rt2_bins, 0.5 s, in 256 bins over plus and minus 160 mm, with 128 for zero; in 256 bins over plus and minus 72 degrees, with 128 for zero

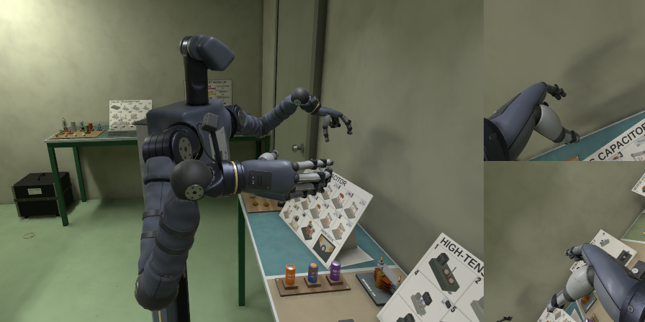R 424 -316 510, 32 95 -4, 95 -32 -1, 96, tips 15 -12 123, 21 106 124, 4 106 125, -13 107 122, -28 104 102. L 473 414 393, 32 -2 -95, -85 -46 -28, 83, tips 15 0 125, 24 -96 125, 6 -98 125, -10 -41 66, -22 -39 59. Base. Camera 508 -933 711, -30 90 -32, 95 32 0

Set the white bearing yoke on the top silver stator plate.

0 128 128 128 128 128 128 0 128 128 128 128 128 128 128 128 128 128 128 128 128 128 128 98 203 84 141 129 126 69 128 128 128 128 130 128 128 132 128 128 129 129 129 128 128 128 128 128
